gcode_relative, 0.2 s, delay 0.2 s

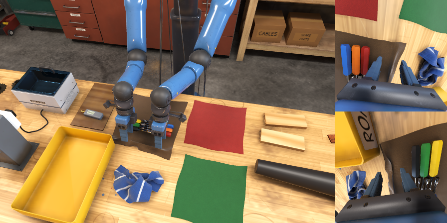R 649 -169 931, 26 -3 -96, -96 9 -26, 49. L 663 -18 931, 26 -2 -97, 96 -9 26, 49. Camera 1181 131 1799, -61 -13 -78, -16 99 -4

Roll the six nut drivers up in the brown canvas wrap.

T1 G91 G1 X-1.2 Y0.0 Z3.1 A0.0 B0.0 C0.0 S49.8
T2 G91 G1 X-1.8 Y0.3 Z3.2 A0.0 B0.0 C0.0 S49.8
